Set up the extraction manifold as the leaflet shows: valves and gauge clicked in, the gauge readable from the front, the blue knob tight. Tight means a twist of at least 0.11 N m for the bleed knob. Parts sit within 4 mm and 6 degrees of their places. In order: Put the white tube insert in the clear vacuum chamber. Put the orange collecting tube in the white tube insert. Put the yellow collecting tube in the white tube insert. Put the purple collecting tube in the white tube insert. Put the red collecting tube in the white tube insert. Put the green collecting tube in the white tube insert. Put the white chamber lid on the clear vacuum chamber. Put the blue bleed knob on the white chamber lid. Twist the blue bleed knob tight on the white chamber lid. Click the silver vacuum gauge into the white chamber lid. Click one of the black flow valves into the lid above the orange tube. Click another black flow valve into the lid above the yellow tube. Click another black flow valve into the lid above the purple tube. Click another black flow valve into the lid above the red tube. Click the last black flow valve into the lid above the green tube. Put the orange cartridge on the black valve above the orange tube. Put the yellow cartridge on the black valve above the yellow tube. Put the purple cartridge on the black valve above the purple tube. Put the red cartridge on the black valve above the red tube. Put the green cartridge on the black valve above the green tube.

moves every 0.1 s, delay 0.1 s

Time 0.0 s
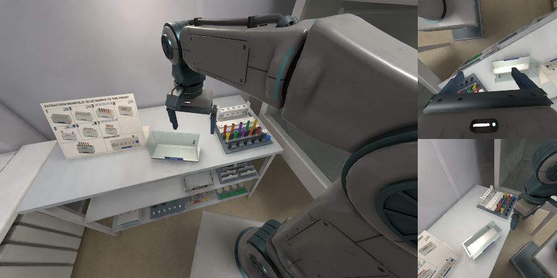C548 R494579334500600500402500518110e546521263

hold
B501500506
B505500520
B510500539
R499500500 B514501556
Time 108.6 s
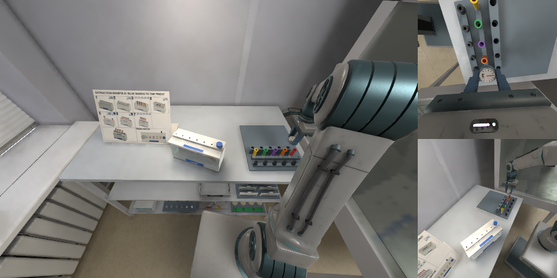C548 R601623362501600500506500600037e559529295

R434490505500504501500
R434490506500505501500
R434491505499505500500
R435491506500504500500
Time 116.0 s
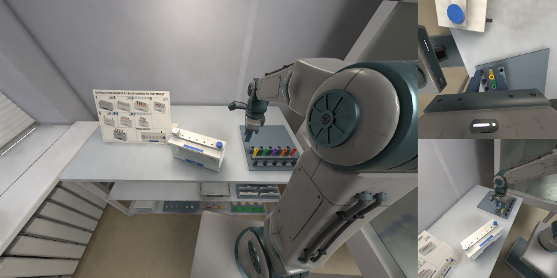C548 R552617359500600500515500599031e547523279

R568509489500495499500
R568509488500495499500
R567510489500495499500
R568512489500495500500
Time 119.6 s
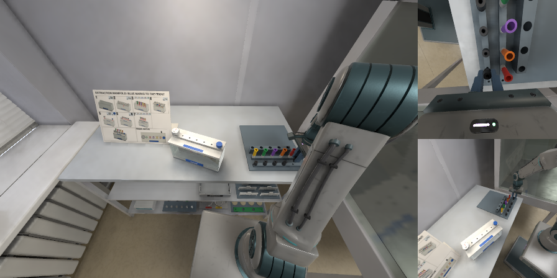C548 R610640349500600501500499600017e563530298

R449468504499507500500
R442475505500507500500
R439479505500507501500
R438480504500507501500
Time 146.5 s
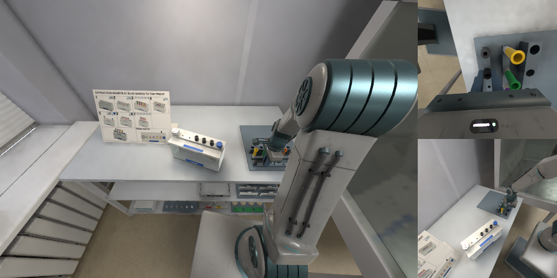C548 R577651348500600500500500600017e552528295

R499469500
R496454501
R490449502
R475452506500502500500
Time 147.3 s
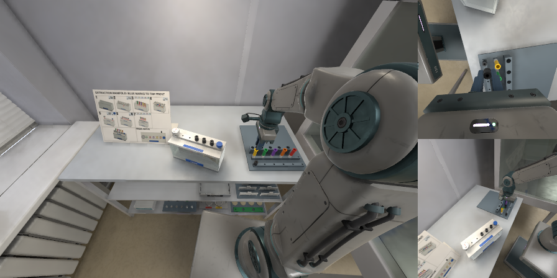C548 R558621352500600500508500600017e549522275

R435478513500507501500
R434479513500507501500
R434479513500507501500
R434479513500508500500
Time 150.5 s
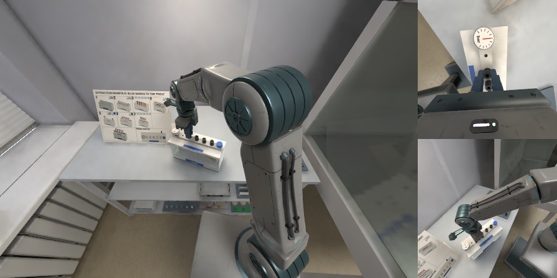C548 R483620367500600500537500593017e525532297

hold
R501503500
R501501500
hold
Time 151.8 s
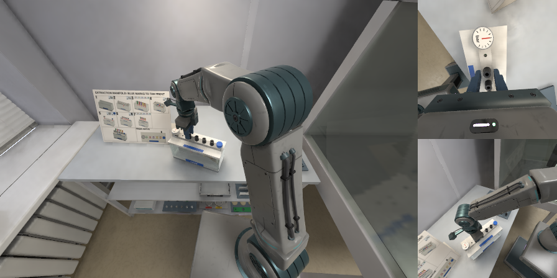C548 R483618367500600500537500593029e526531296

R537476492500497500500
R552488488500493500500
R561500486500490500500
R565509486499490500500
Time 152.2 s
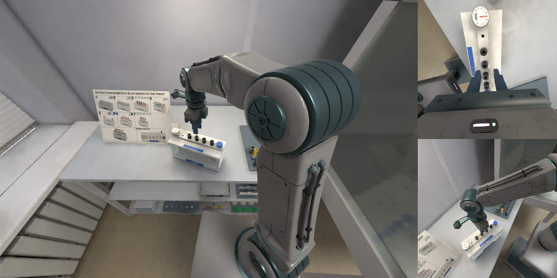C548 R497609364500600500532500595029e533527288

R565513486499491499505
R565514486500492499500
R564514485500492500497
R565513485500492500500
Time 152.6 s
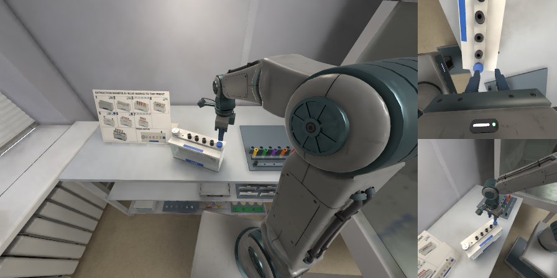C548 R523614358500600500519500598034e542523279

R564515486500491499500
R563518486500490499500
R558523487500491499500
R548530489500494500500
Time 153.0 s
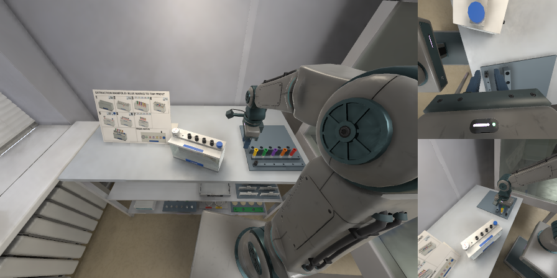C548 R550620352500600500506500600031e548522274

R535533492500497500500
R519530496
R507521498
R501510500500500499500
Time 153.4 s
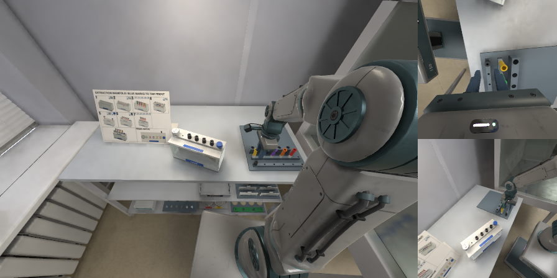C548 R565633348499600500501500600031e549523279

hold
hold
hold
R500500500
hold
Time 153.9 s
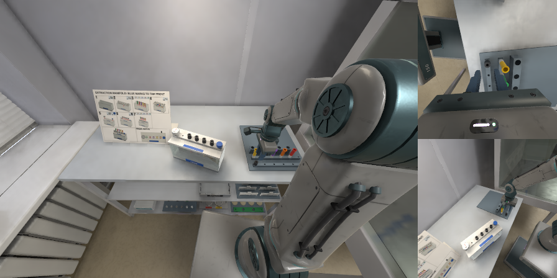C548 R565635348500600500501500600031e549523281

hold
R500510500
R500521500
R500529500
R500530500
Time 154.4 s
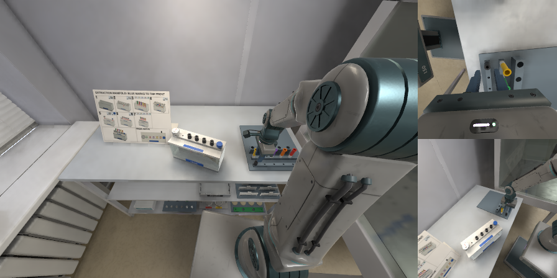C548 R565641348500600500501500600031e549524284

R500527499500499500500
R500520499
R500511499500500500500
hold
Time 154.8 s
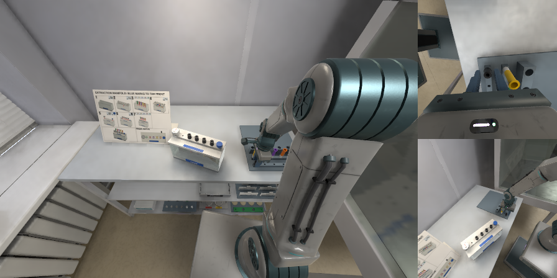C548 R565651348500600500500500600031e549527292

hold
R500499501500500500469
hold
R500500500
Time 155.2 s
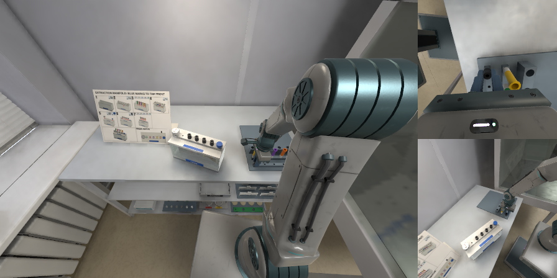C548 R565651348500600500500500600017e549527293

hold
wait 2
R500486500
R500471500
R500456500
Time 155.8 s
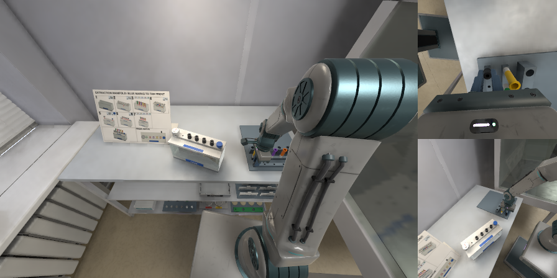C548 R565650348500600500500500600017e549527291

R498449501
R487448504
R474453506500501500500
R458460510500504500500
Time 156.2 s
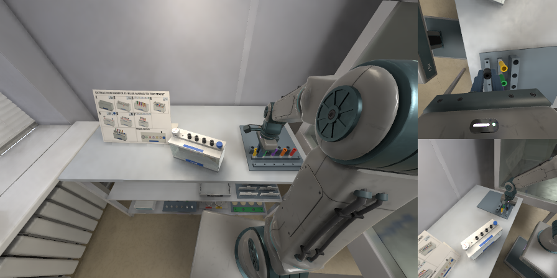C548 R563630349500600500500500600017e549523277

R448467513499508500500
R441473515499509500500
R438477516500508501500
R437479515500507501500
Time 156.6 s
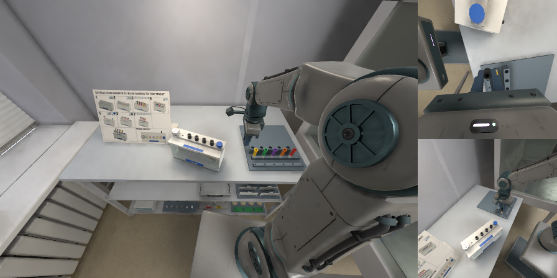C548 R544615354501600500509500600017e547522274

R437479514500507501500
R437479515500507500500
R437479515500507500500
R438480515500507501500
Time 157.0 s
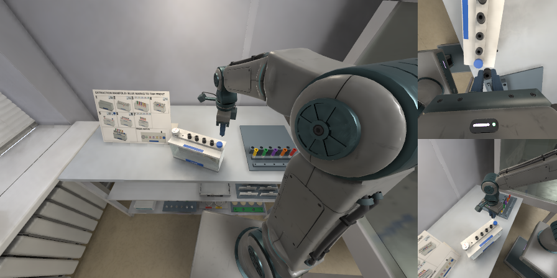C548 R518606360501600500519500598017e541524280

R438480515500508501500
R437483515500508501500
R438488515500509500500e468515525
R447502512501507500500
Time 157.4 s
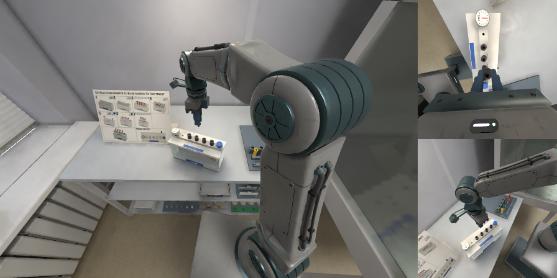C548 R492598366500600499530501595017e532528290

R459517509
R479534505
R493544503500500501500
R500540500
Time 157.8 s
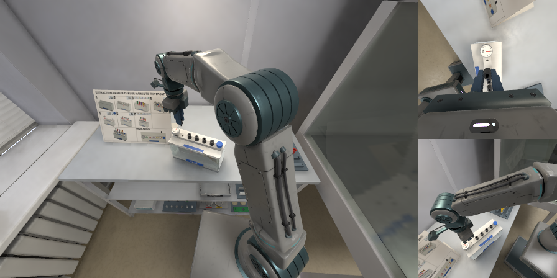C548 R475604370501600500536500593017e522533298

R501528500
R500514500
hold
hold
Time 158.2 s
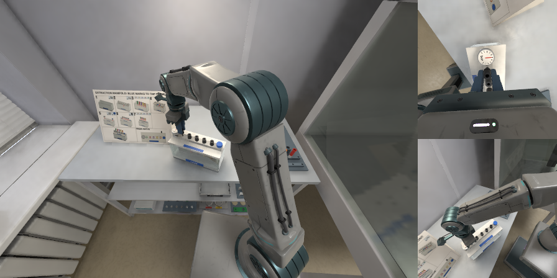C548 R474616371500600500536500593017e520535300

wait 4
R501501500
R501503500
R501504500
R501505500
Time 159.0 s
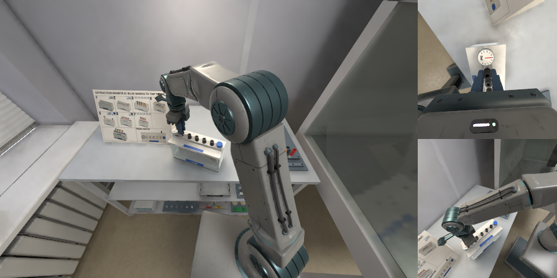C548 R474617371500600500536500593017e520535300

R500505500
R500505500
R500506500
R500506500
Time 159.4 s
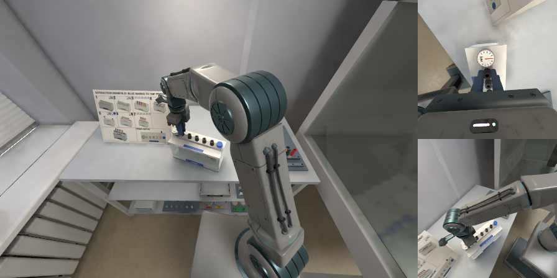C548 R474619371500600500536500593017e520535300

R500507500
R500507500
R500508500
R500510500
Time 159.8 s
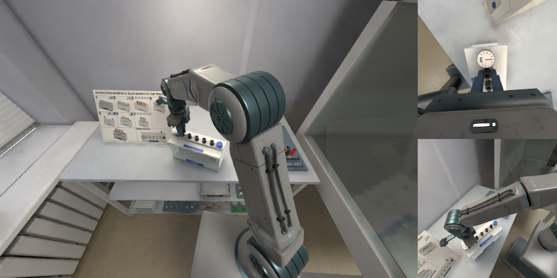C548 R474620371500600500536500593017e520535301

hold
R501503500
R501501500
hold
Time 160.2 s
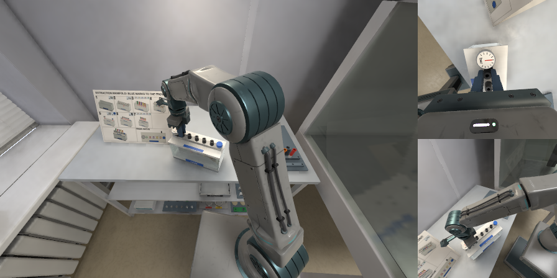C548 R474621371500600500536500593017e520535301

hold
R500501500500501499515
R500501500500501499512
R500500500500500500500
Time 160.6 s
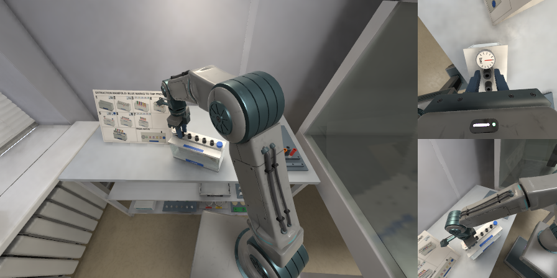C548 R474621371500600500537500593031e520535301

hold
R501495500
R501484500
R507473499
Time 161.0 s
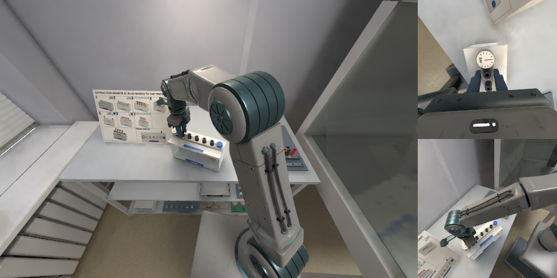C548 R475620370500600500537500593029e520535301

R523470498500499500500
R540475497500497500500
R554487496500495500500
R562498495500494500500
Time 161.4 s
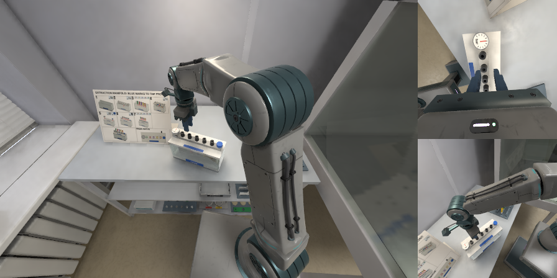C548 R486609370500600500534500594029e525531296

R565505495500494500500
R566507495500494500507
R565508495500495499500
R565509495499495499500
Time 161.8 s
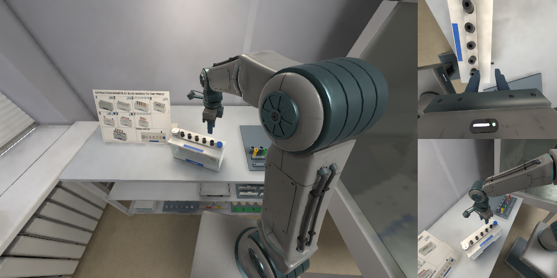C548 R513611367500600500526500597036e536526288

R565509495499495500500
R565509495500495500500
R565509494500494499500
R565509494500494499500
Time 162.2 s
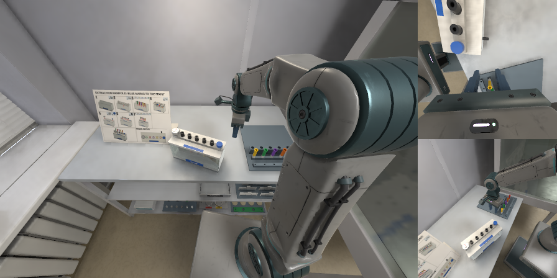C548 R539615365500600500519500598036e543525284

R565509495500495500500
R565509495500495500500
R565509495500494499500
R565510495500494499500
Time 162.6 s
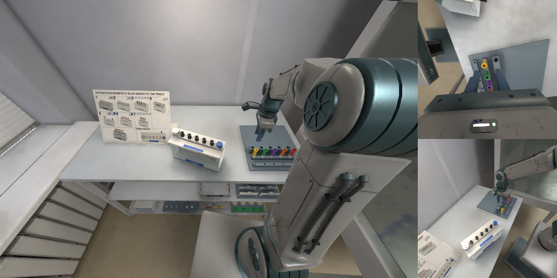C548 R566619363500600500510500599036e549524285

R565512494500494500500
R561515495500494500500
R554521496500496499500
R542525497500497499500
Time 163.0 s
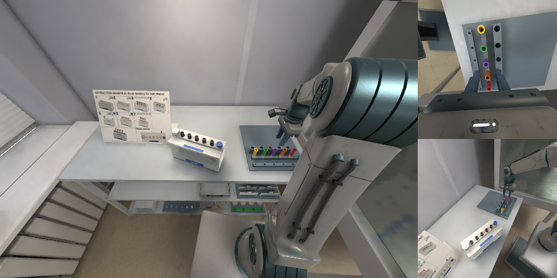C548 R592625360500600500502500600036e554526290

R525524498
R511518498
R503509499
hold
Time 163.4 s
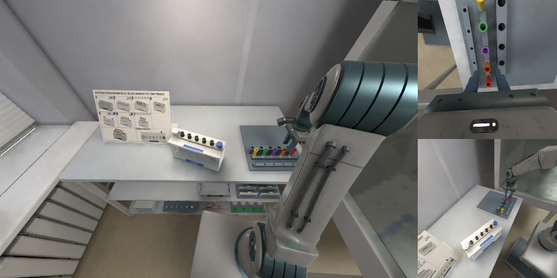C548 R601633359500600500500500600036e559529297

hold
R499500500
hold
hold
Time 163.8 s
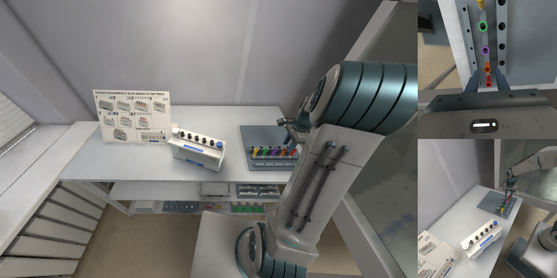C548 R601634360500600500500500600036e559530298

hold
R500510500
R500519499
R500522499
R500517500
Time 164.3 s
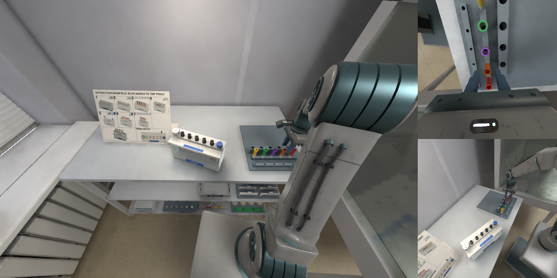C548 R601638359500600500500500600036e560531299

R500510500
hold
hold
R500500500500500500464
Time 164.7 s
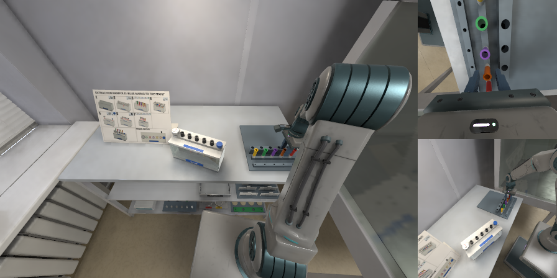C548 R601642359500600500500500600036e561532302

R500500500
hold
hold
hold
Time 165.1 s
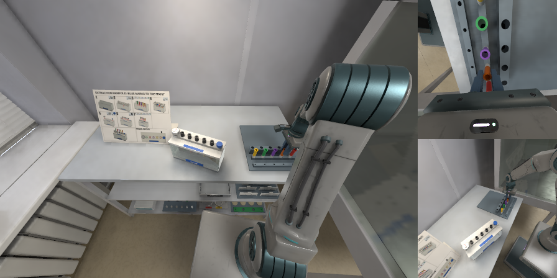C548 R601642359500600500500500600018e561532302

hold
R500487500
R499472500
R496457500
R491452500
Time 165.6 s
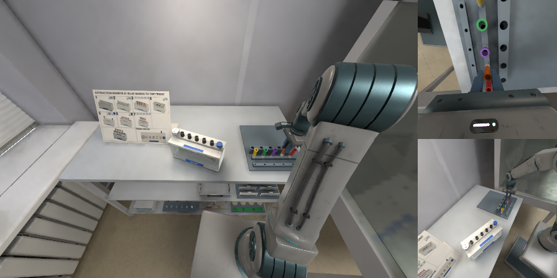C548 R601637359500600500500500600018e560530299

R476454499500502500500
R461461499500504500500
R447469498500506500500
R441475498499508501500
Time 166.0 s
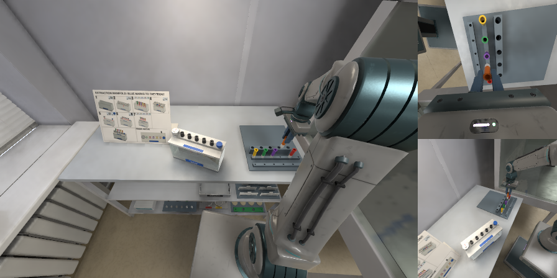C548 R592619359501600500503500600018e555526288

R437480498499508501500
R436482498500508501500
R436483498500508500500
R436483497500507500500
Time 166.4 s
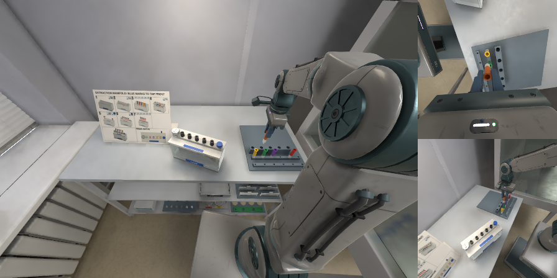C548 R567610358500600500514500599018e550523277

R436483498500507501500
R436483498500508501500
R436484498500508501500
R436486498500508500500
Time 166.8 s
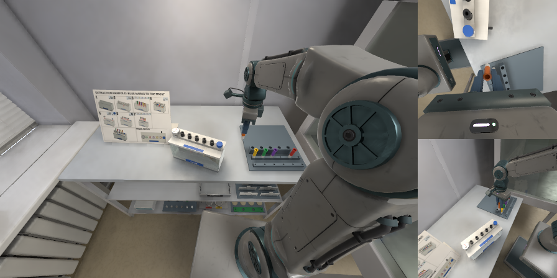C548 R540602358500600500525500597018e547522273

R439491498500508500500
R446497498500507501500
R462506499500504501500
R479511499
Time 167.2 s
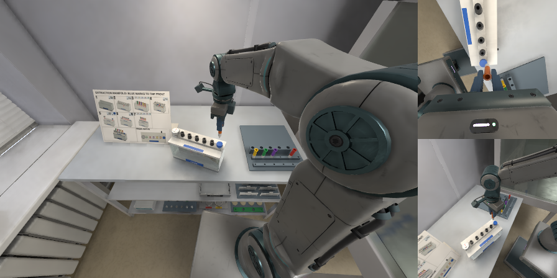C548 R515598357501600500535500594018e543523276

R492510500
hold
hold
hold
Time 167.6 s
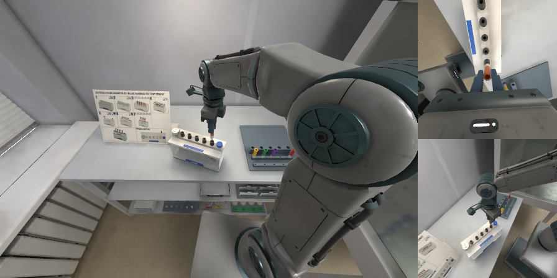C548 R510602357500600500536500593018e541523278

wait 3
R500501499
R500503499
R501505499
R501506499
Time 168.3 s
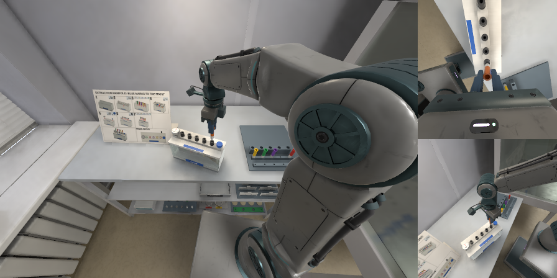C548 R510602357500600500536500593018e541523278

R501505499
R500505500
R500505500
R500506500
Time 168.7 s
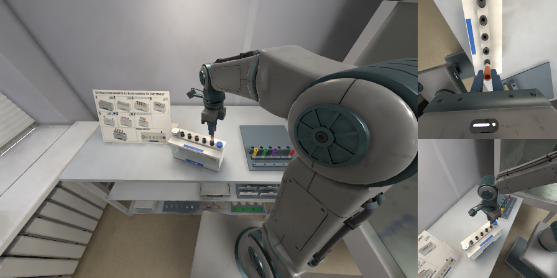C548 R510604356500600500536500593018e541523278

R500505500
R500505500
R500504500
R500502500
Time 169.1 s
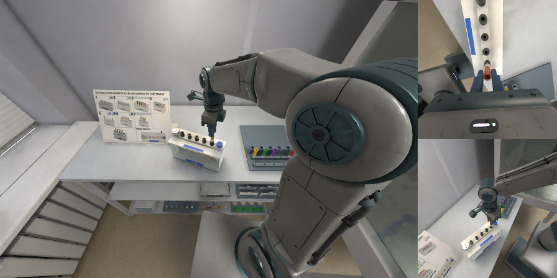C548 R510607356500600500536500593018e541523278

hold
hold
R500501500499500500514
R500501500500500500513
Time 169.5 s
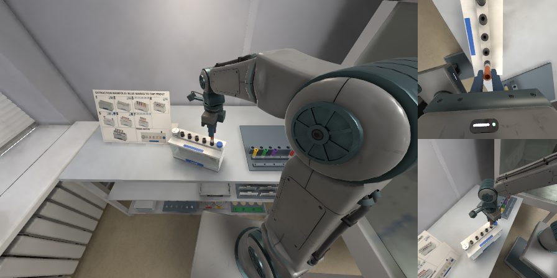C548 R510607356500600500536500593020e541523279

hold
hold
R501494500
R501482500
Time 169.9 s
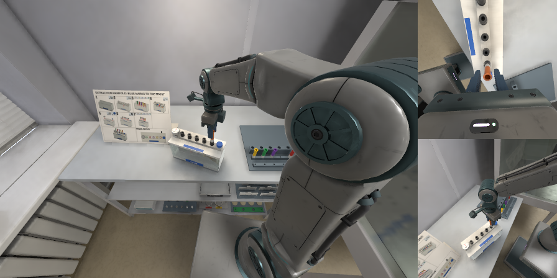C548 R510607356500600500536500593031e541523279

R506474500
R517477501500499500500
R532491502499496500500
R546511503499491500500
